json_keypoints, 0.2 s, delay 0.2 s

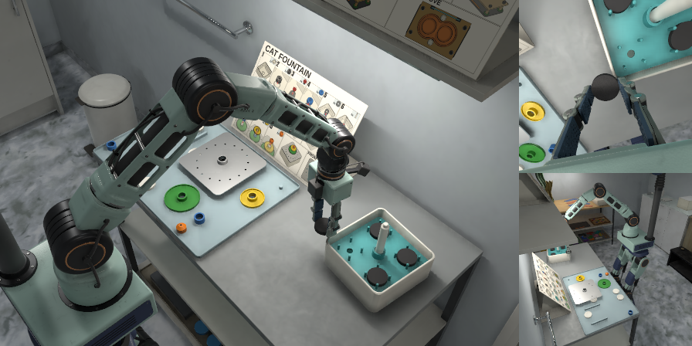R 559 -154 131, 0 0 -100, -19 -98 0, 47. Base. Camera -137 -694 1205, 46 52 -72, 74 -67 -1
{"arm": {"points": [559.4, -154.5, 250.8, 565.9, -121.4, 130.8, 552.8, -187.4, 130.7]}, "base": [0.0, 0.0, 0.000]}

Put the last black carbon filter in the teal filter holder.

{"arm": {"points": [582.2, -222.3, 241.3, 586.3, -193.7, 121.2, 578.6, -251.5, 121.3]}, "base": [0.0, 0.1, 0.000]}
